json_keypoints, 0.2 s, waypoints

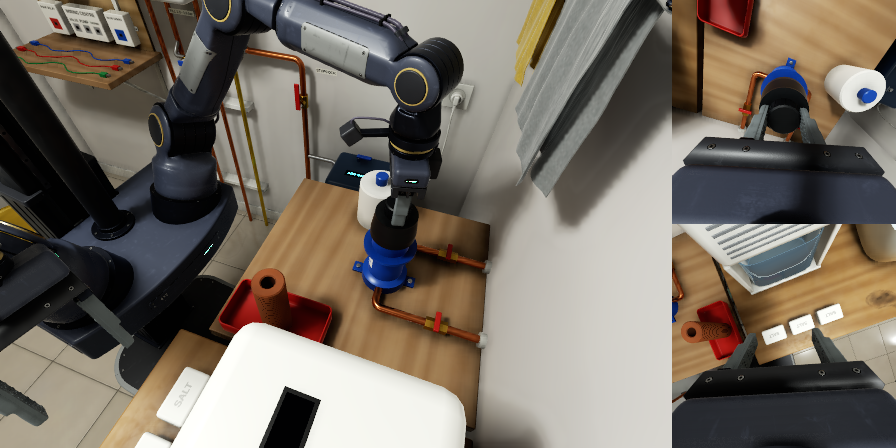R 365 -253 258, 39 -7 -92, -17 -99 0, 79. L 569 157 206, 0 0 -100, -36 93 0, 43. Camera 641 -250 615, -27 60 -75, 90 43 2
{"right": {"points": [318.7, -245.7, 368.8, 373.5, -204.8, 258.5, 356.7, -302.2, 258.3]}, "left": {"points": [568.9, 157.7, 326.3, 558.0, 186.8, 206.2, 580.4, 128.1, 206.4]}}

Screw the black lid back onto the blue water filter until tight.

{"right": {"points": [319.0, -245.8, 368.7, 373.8, -205.0, 258.4, 356.9, -302.4, 258.2]}, "left": {"points": [570.4, 158.3, 326.5, 573.6, 182.9, 206.4, 567.4, 133.2, 206.6]}}
